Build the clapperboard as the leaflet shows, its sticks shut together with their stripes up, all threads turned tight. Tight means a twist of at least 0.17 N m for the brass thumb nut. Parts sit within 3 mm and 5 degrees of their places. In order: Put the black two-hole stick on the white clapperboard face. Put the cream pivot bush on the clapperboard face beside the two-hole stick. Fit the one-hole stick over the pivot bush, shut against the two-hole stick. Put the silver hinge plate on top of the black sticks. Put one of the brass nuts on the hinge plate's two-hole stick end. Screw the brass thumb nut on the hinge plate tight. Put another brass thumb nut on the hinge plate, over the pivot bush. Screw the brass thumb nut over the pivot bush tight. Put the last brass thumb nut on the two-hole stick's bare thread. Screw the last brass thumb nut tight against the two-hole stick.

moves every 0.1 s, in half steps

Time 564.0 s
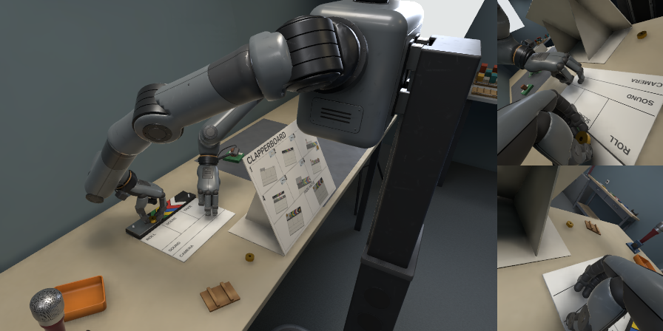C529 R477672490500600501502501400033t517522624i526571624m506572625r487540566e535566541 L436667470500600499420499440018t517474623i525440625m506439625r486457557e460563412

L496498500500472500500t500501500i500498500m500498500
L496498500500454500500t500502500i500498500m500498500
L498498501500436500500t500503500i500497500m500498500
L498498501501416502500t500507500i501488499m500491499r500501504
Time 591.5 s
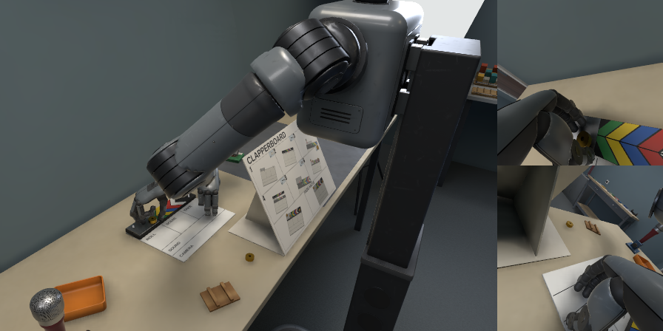C529 R477672490500600500502500400034t517522623i526572625m506572625r487540566e535566541 L434667470500600500595500531035t517479624i526428625m506428625r487460566e472582394

Ri500501500 L501504502498472501500
L499502503498490501500
L498502501
hold
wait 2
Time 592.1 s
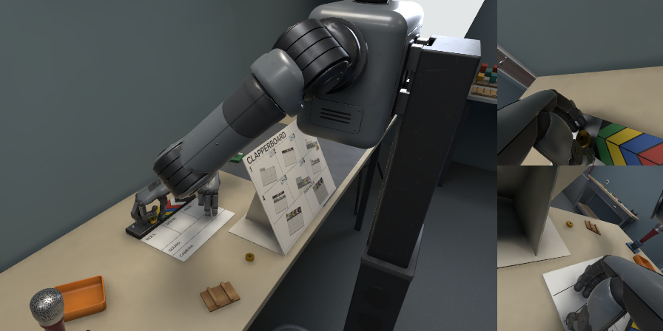C529 R477672490500600501502501400034t517522623i526572624m506572624r487540566e535566541 L434667470499600500592501539035t517479624i526428625m506428625r487460566e473584397

Lt500494500i499506500m500506500
L498502501
Lt500494500i499506500m500506500
Lt500495500i499506500m500506500
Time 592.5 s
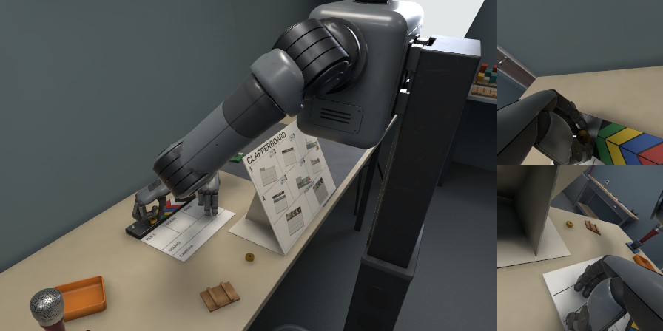C529 R477672490500600501502501400034t517522623i526572624m506572624r487540566e535566541 L434668470499600500592501539023t517473624i525434625m506434625r487460566e473584397

Rt500498501 Lt500495500i499506500m500506500
L498502501t500500499i499506500m500506500
Li499507499m500501499
Ri500500501 Lt500493498i500503499m500503498
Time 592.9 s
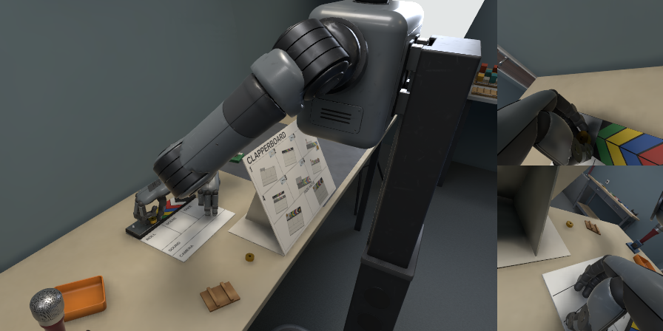C529 R477672490500600501502501400034t517522624i526573625m506572624r487540566e534566541 L434668470499600500592501539019t517474624i525440625m506438625r487460566e473584397

Ri500499500 Lt501486497i500504498m500505497r500499498
Lt501484497i500504498r500500497
Lt501486497i500505498
Rt500499500 L498502501m500506498r500500497
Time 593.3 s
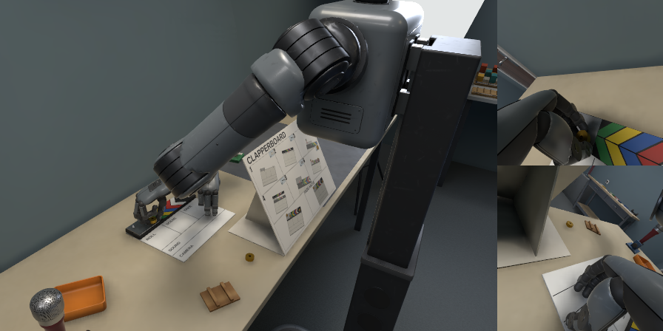C529 R477672490500600501502501400034t517522624i526572625m506572624r487540566e534566541 L434668470499600500592501539016t517471624i525439625m506438625r487460564e473584397

Lt501488497r500500497
L498502501
L500502500499508498500r500500497e492492495
L500502500499520498500e488486484
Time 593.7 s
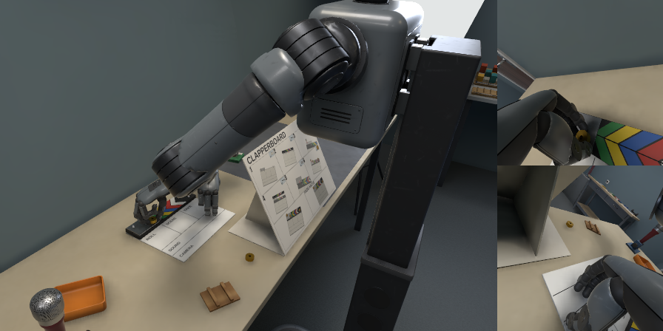C529 R477672490500600501502501400034t517522624i526572625m506572624r487540566e534566541 L434668470500600499594500535016t517471624i525439625m506438625r487460560e473583397

L498502501500538500500
L500504500500558500500i499507498r500499498
L500504500501576497500t500487497r500499498
Rt500498500 L500504500501592497500t500486496m500507497e469452444
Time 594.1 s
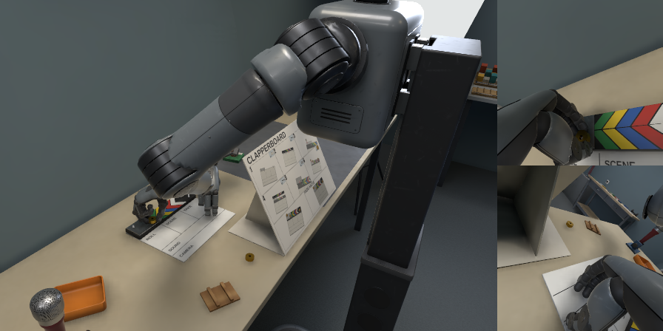C529 R477672490500600501502501400034t517522624i526572625m506572624r487540566e534566541 L434668470500600499599500489016t517471624i525439625m506438625r487459558e469579389

L500504500501602497500t500484496i499508498m500508497r500499499
L499504498501604497500t501483495i499509497r500499499e470444460
Ri500501500 L499504498501606497500
L499504498501606497500t500484495r500499499
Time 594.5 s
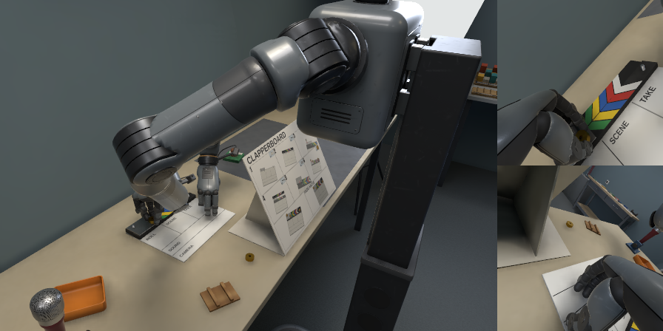C529 R477672490500600500502500400034t517521623i526571624m506572624r487540566e535567541 L435668470499600499563500422015t518470624i525439625m506438625r486458557e463567381

L499504498501606497500
L499504498501606497500
Rt500499501i500501501 L497504499501606497500e477472562
L497504499501606497500
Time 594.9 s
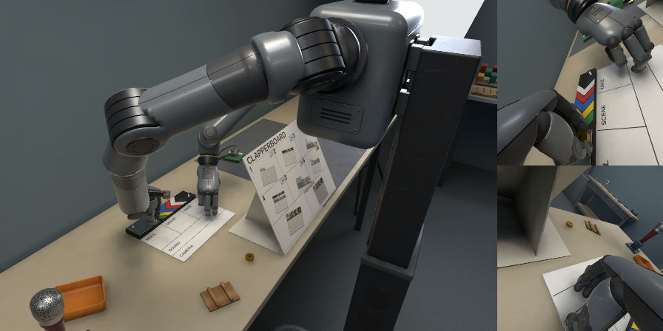C529 R477672490500600500502500400034t517521623i526571625m506572624r487540566e535567541 L435668470499600500489500401015t518470624i525439625m506438625r486457556e457558388

Rt500500501 L497502499499606498500
Ri500502500 L497502499499606498500
L496502500498592497500
L497502502499570498500
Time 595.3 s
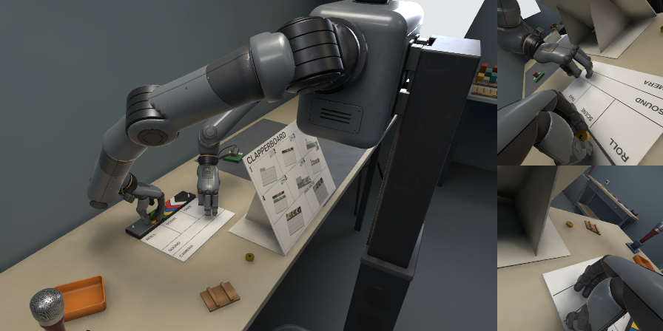C529 R477672490500600500502500400033t517522624i526572625m506572624r487540566e535566541 L435668469500600500427500432015t519470624i525439625m506438625r486457556e459562406

L497502502500544500500t498484495
Rt500498500 L498502501500520500500
hold
hold
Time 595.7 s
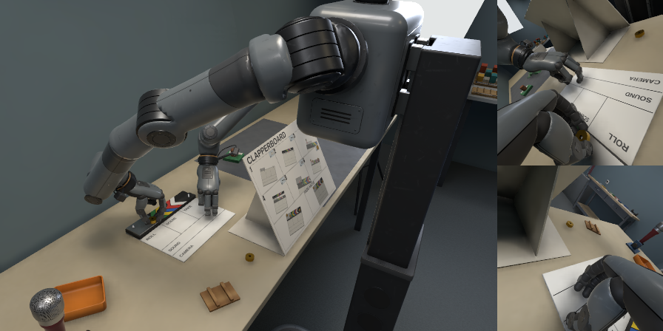C529 R477672490500600501502501400034t517522624i526572625m506572624r487540566e534566541 L435668469500600500418500442015t518470624i525439625m506438625r486457556e461566412

hold
L498500504t499492498i500505499m500504499
L497500502499496498500t501500500i500500501m500501500
L498498501500484500500t500501500i500499500m500499500
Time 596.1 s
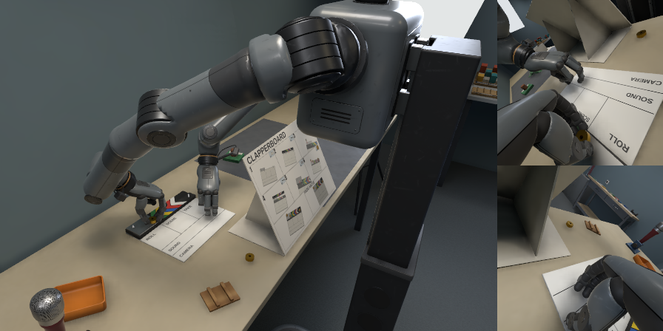C529 R477672490500600500502500400034t517522623i526572625m506572624r487540566e535566541 L435668469500600500420500440017t519471624i525438626m506438625r486457556e461566412

Ri500500501 L498498501498472501500t500501500i500499500m500498500
L498498501500454500500t499502499i500498499m500498499
L498498501500436500500i500497499m500498499e478466438
Ri500501500 L500498500500416500500t499508500i501490500m500492500r500501504
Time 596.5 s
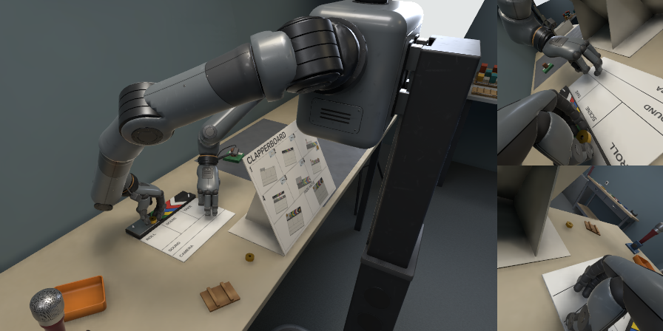C529 R477672490500600500502500400034t517521624i526571625m506572624r487540566e535567541 L435667470500600499449499414022t518474623i525435625m506435624r486457556e457560402

L498500501501402502500t499506500i501489499r500503506
L499502503501396502500t499504500i501493500r500502507
L499502503501396502500i500499500r500501506
Ri500501500 L498502501501396502500r500500504
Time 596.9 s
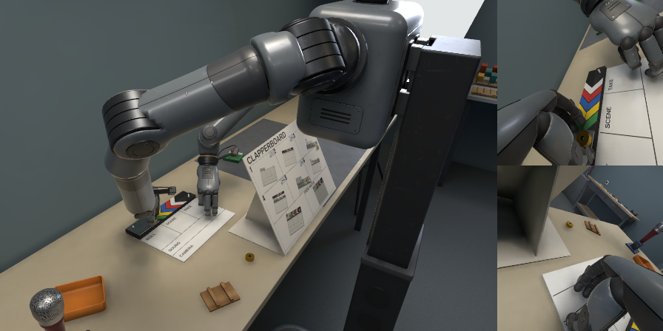C529 R477672490500600500502500400034t517521623i526572625m506572624r487540566e535567541 L435667470500600500524500403035t517479623i526427625m506428625r487460564e457558386

L498502501498396501500r500500503
L498502501498396501500e530550481
L498504501499396503500
L499504503499394503500e529558524
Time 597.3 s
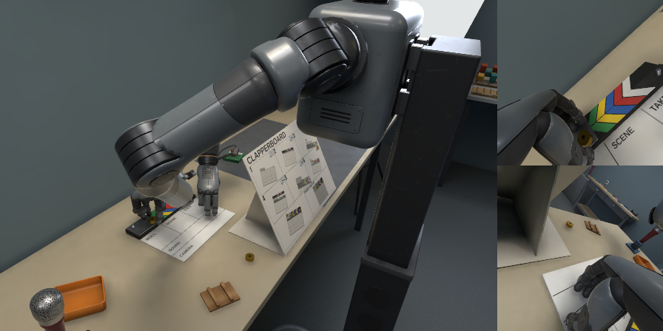C529 R477672490500600500502500400034t517521623i526572625m506572624r487540566e535566541 L434667469501600500585499448034t517479623i526428625m506428625r487460566e463568380

L499504503499396503500
L498502504499396503500e530556559
Ri500502500 L499504503498398501500
L499504503498418501500
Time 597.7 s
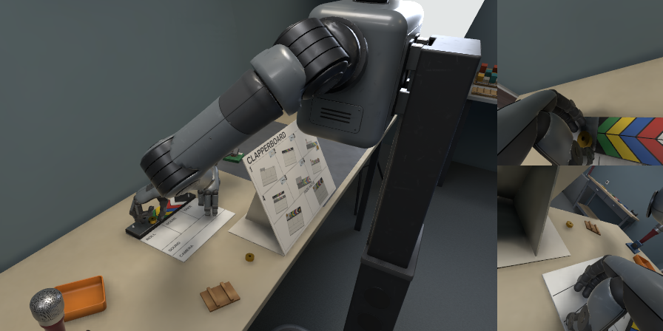C529 R477672490500600500502500400034t517522623i526572625m506572624r487540566e535566541 L434667470500600501598499521034t517479623i526428625m506428625r487460566e470579391

L501506502498444501500
Rt500499501i500501500 L501506502498470501500
hold
hold
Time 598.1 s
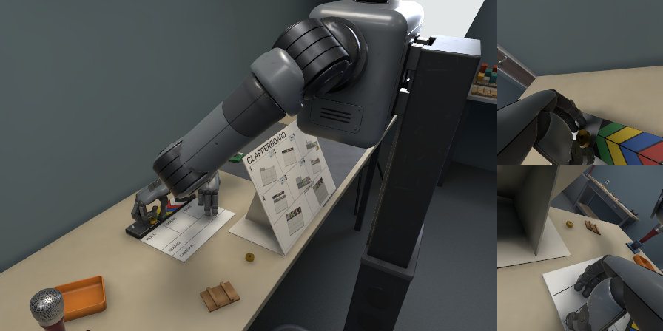C529 R477672490500600501502501400034t517522624i526573625m506572624r487540566e534566541 L434668470500600500592500539034t517479623i526428625m506428625r487460566e473584397

Rt500499500i500499500
Lt500498501i500503500m500504500
Lt500496501i500505500m500506500
L497502502t500496500i500505500
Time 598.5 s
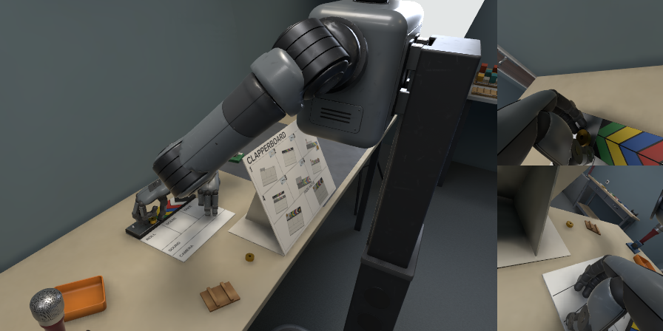C529 R477672490500600500502500400034t517521623i526573625m506572624r487540566e534566541 L434668470500600500592500539028t517476624i526431625m506432625r487460566e473584397

Lt500494500i499505500m500506500
Lt500495500i499505500m500506500
Ri500499500 Lt500496500i499505500m500506500
Lt500501500i499506500m500506500
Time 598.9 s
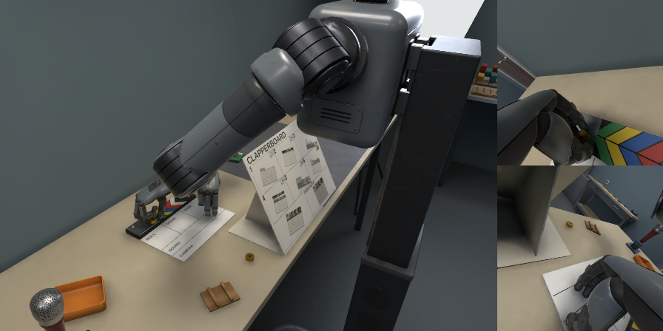C529 R477672490500600500502500400034t517521623i526573625m506572624r487540566e534566541 L434668470500600500592500539019t517473624i525437625m506438625r487460566e473584397

Li499506499m500501499
Lt500494498i500502499m500503498
Ri500498500 Lt501486497i500503499m500505498r500500498
Lt501484497i500503499m500506498r500500497
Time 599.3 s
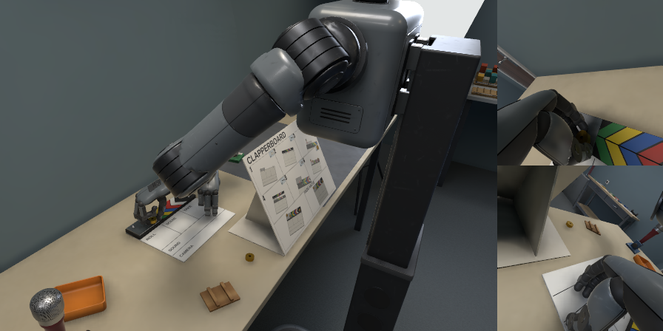C529 R477672490500600500502500400035t517521623i526572625m506572624r487540566e534566541 L434668470500600500592500539017t517472624i525438625m506439625r487459565e473584397

Rt500501500 Lt501486497i500505499
L498502501t501488497i500506498m500506497r500500497
Lr500500497
L498502501500502500500t502487497m500507497
Rt500501501 L498502501500514500500r500500497e490492492
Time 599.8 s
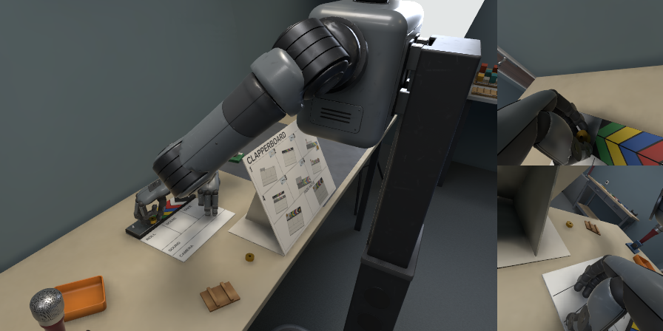C529 R477672490500600500502500400034t517521623i526572625m506572624r487540566e535566541 L434668470500600500593500537017t517471624i525438625m506439625r487459561e473584397

L498502501499528498500t502486496
L498502501499548498500r500499497
Ri500500501 L498502501500566500500i499507498e476470454
Ri500501500 L498504501502584499500t500486496r500499498
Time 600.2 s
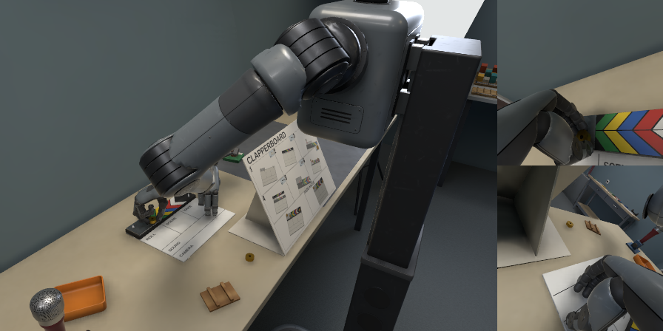C529 R477672490500600501502501400033t517522624i526571625m506572624r487540566e534566541 L434668470499600499600501497015t519471624i525438625m506440625r487459558e469579391

L498504501501598497500t499485495i499508497m500507497r500499498
L498502501501604497500e470444455
Ri500501500 L498504501501604497500t498485495r500499499
Rt500500499 L501504502501606497500
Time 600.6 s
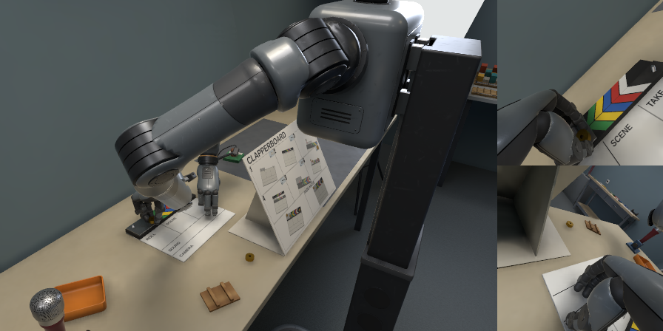C529 R477672490500600501502501400033t517522624i526572625m506572624r487540566e534566541 L434668470499600499570500429015t520470623i525438624m506440624r486457556e463568381

L501502502501608497500
L501502502501606497500
L501502502502604496500t497486496i499509498
L501502502501604497500e482482566
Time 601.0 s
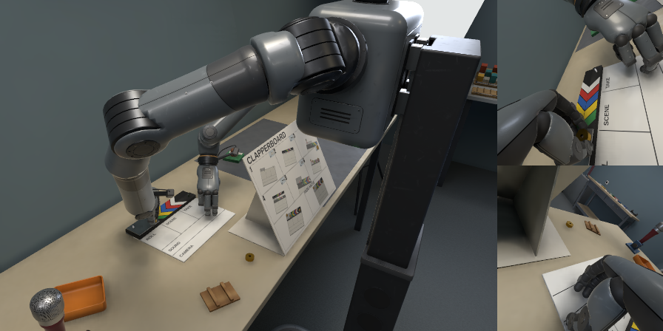C529 R477672490500600500502500400034t517521623i526572625m506572624r487540566e535567541 L434668470499600500499500400015t519470623i525437625m506441624r486457556e457558387

L502502499501606497500
L502502499498606497500t496485495
L500502500498602497500
Rt500500501m500499500 L500502500498582497500
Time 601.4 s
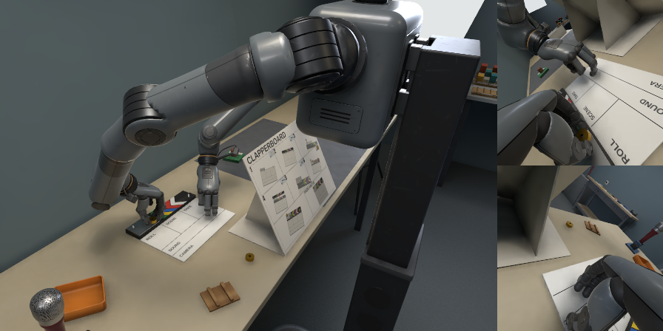C529 R477672490500600500502500400034t517522623i526572625m506572624r487540566e535567541 L434668470499600500431499428015t519470623i525437625m506440624r486457556e458561404

L502502499499556498500
Rt500500501 L502502499499530498500
hold
L500502500500502500500
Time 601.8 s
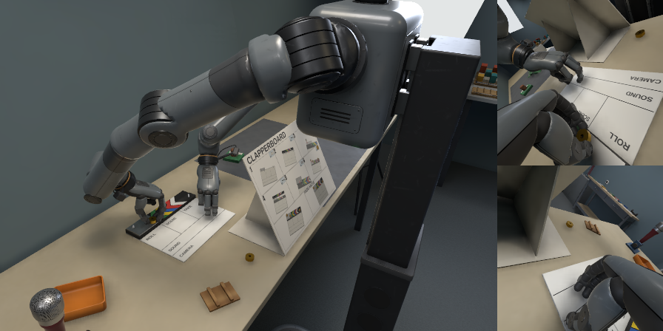C529 R477672490500600500502500400033t517522624i526572625m506571624r487540566e535566541 L435668470500600500418500442015t518470623i525437625m506440624r486457556e462566413

Rm500501500
hold
Lt498489497i500507497m500504498
L498500501500498500500t499496499i500502499m500502499
Rt500499500 L498500501500496500500t500501500i500499500m500499500
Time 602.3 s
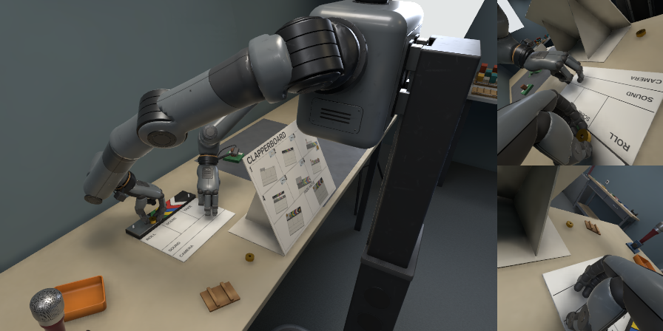C529 R477672490500600501502501400034t517522624i526572625m506572624r487540566e535566541 L435668470500600500419500441016t518471623i525437625m506440624r486457556e462566412

L498498501500486500500t500501500i500499500m500499500
L498498501500474500500t500502500i500498500m500498500
L498498501500456500500t500502500i500498500m500498500
L500496500500436500500t500506500i501493500m500493500r500501502
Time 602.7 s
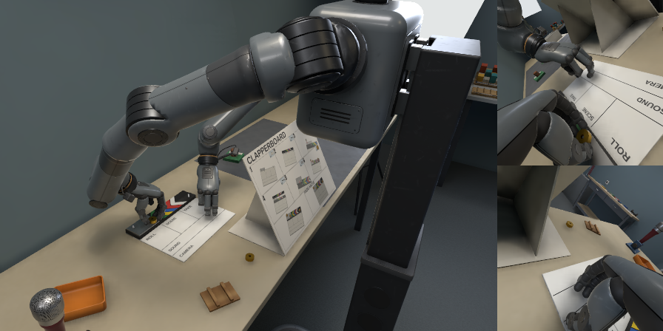C529 R477672490500600500502500400034t517522623i526572625m506572624r487540566e535566541 L435668470500600500437499423021t517473623i525434625m506437624r486457556e459562406

L500498500500416500500t500507500i501492500m500490500r500501505
L500500500500404500500t499505500i501494500m500492500r500503506
L499500503500398500500t499502500i500498500r500502507
L499500503501396502500r500501505
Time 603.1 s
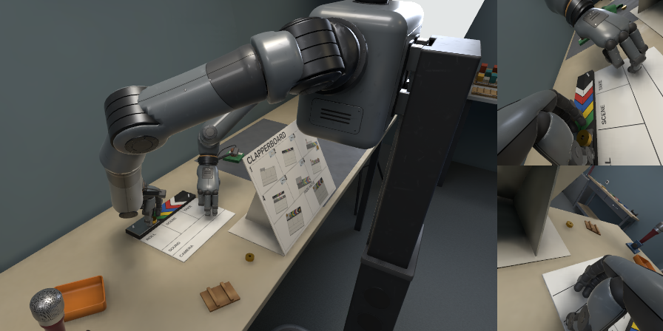C529 R477672490500600500502500400034t517522623i526572625m506572624r487540566e535566541 L435667470500600499503499400035t517479623i526427625m506428624r487460563e456558389

Rt500499501 L499502503499396503500r500500504
L498502501499396503500
L498502501499396503500
L497504499500396500500
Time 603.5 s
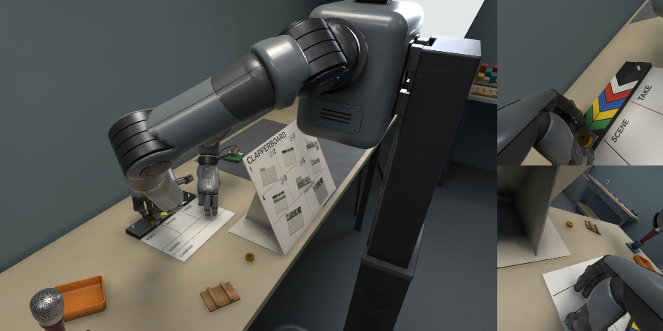C529 R477672490500600501502501400034t517522624i526572625m506572624r487540566e534566541 L434667470500600500572500431035t517479623i526428625m506428624r487460566e461564381

L498506501500396500500
Rt500499500 L498506501499400503500e529558539
L501506502498420504500
L499506503498444501500
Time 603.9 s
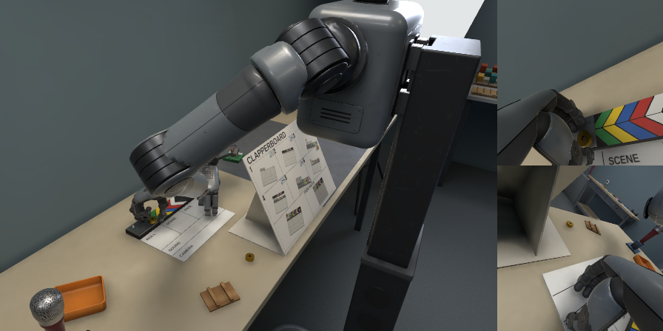C529 R477672490500600501502501400034t517522624i526572625m506572624r487540566e534566541 L434667470500600500599500489035t517479623i526428625m506428624r487460566e467575386

L499506503498470501500
hold
hold
L498502501499500498500
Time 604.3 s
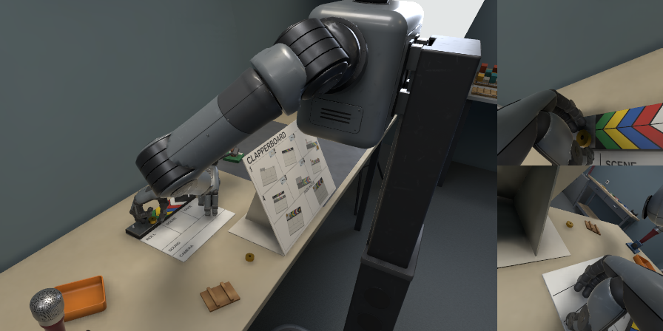C529 R477672490500600500502500400034t517522624i526572625m506572624r487540566e534566541 L434668470499600500600501498035t517479623i526428625m506428624r487460566e469578389

hold
hold
Lt500497500i500503500m500503500
Lt500492500i499509500m500508500
Lt500497500i500503500m500502500
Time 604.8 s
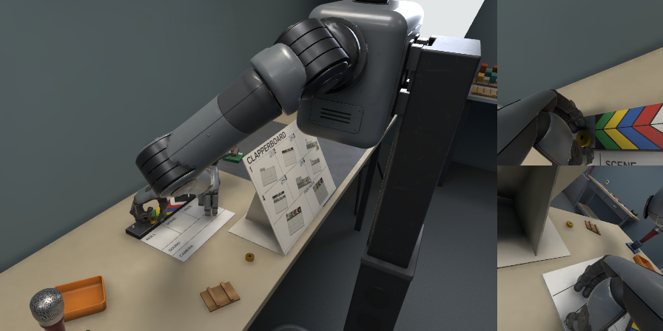C529 R477672490500600500502500400034t517522624i526572625m506572624r487540566e534566541 L434668470500600499600500498029t517476623i526431625m506431625r487460566e468578389

Lt501488497i500506498m500505498r500500499
L499502503t500499500i500503500m500502500r500500501
Lt500502500i500504500m500504500
Lt500504501m500503501r500500501
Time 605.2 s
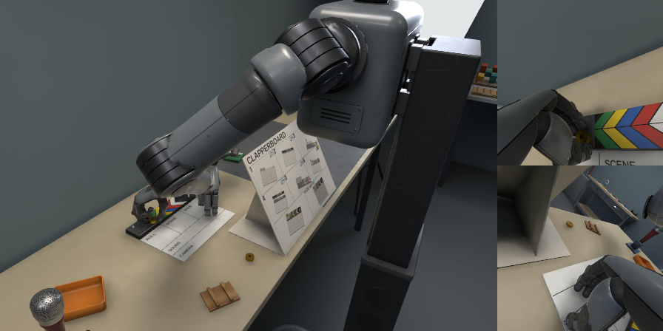C529 R477672490500600500502500400034t517522624i526572625m506572624r487540566e534566541 L434668470500600499600500498021t516473623i525436625m506435624r487460567e469578389

Lt501496500m500501500
Lt502477493i499511496m500509496r500500498
Lt505461483i498519492m500516491r500500497
Lt506459479i498521491m500518490
